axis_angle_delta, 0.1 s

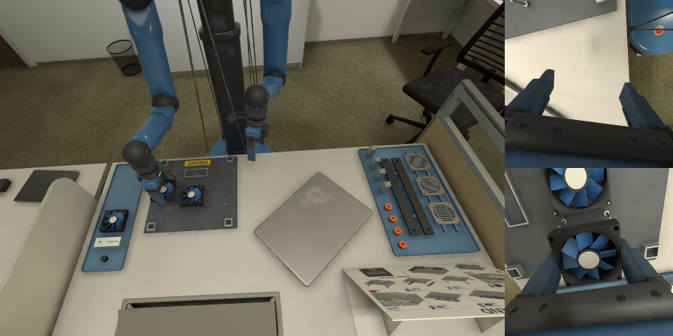R 512 -222 831, 0 -1 -100, 100 0 0, 79. L 372 125 863, 15 -5 -99, -91 38 -16, 94. Base. Camera 963 132 1598, -56 -3 -83, 4 100 -6

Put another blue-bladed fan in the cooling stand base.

right position: 0.1 0.1 -0.5; gripper: 6.9
left position: 0.0 0.0 0.0
base: 0.0 0.0 0.0
